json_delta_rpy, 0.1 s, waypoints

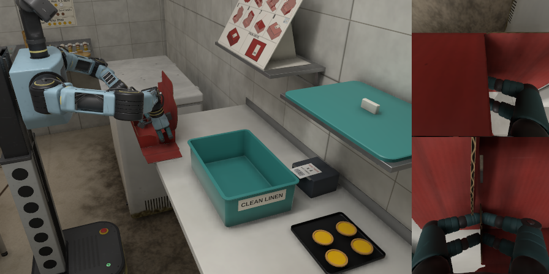R 477 -104 867, 22 0 -98, 1 100 1, 0, tips 19 -6 108, 19 7 108, -19 8 109, -19 -6 108. L 447 111 863, 54 -1 -84, 1 100 0, 0, tips 19 6 107, 19 -6 107, -19 -6 107, -19 7 108. Base. Camera 209 -1389 1602, 29 83 -48, 94 -34 -1

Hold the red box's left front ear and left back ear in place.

{"right": {"position": {"x": -1.4, "y": -3.7, "z": -2.3}, "rotation": {"roll": -0.2, "pitch": 0.4, "yaw": -0.1}, "thumb": {"thumb_x": 0.0, "thumb_y": 4.4, "thumb_z": -3.1}, "index": {"index_x": 0.0, "index_y": -6.6, "index_z": -5.1}, "middle": {"middle_x": 0.0, "middle_y": -3.6, "middle_z": -2.0}, "ring": {"ring_x": 0.0, "ring_y": 2.6, "ring_z": -1.3}}, "left": {"position": {"x": -1.1, "y": -2.8, "z": -1.3}, "rotation": {"roll": -0.1, "pitch": 0.0, "yaw": -0.1}, "thumb": {"thumb_x": 0.0, "thumb_y": -4.3, "thumb_z": -2.9}, "index": {"index_x": 0.0, "index_y": 7.2, "index_z": -4.8}, "middle": {"middle_x": 0.0, "middle_y": 6.5, "middle_z": -4.9}, "ring": {"ring_x": 0.0, "ring_y": -6.9, "ring_z": -4.8}}, "base": {"forward": -0.3, "left": -0.1, "turn_left": 0.0}}
